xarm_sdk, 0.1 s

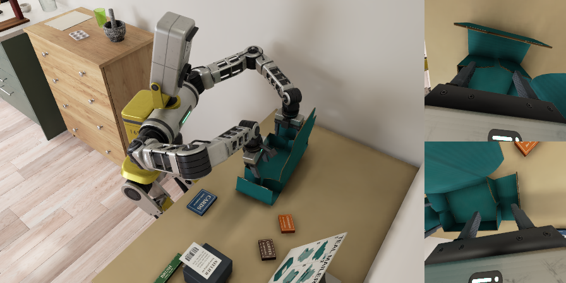R 422 -36 140, 24 16 -96, -18 -96 -21, 68. L 476 228 85, 2 0 -100, 97 -22 2, 82. Base. Camera 568 -917 1082, -27 69 -68, 94 33 -3
right.set_servo_cartesian([422.1, -36.1, 140.0, -167.8, -11.6, -13.1])
right.set_gripper_position(524)
left.set_servo_cartesian([475.8, 227.7, 85.0, 179.1, 0.0, 77.0])
left.set_gripper_position(635)
base.move(0.0, 0.0, 0.0)

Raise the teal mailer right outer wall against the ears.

right.set_servo_cartesian([419.3, -75.9, 151.4, -156.3, -8.5, -13.1])
right.set_gripper_position(833)
left.set_servo_cartesian([474.8, 228.9, 75.5, 179.9, -0.1, 77.1])
left.set_gripper_position(639)
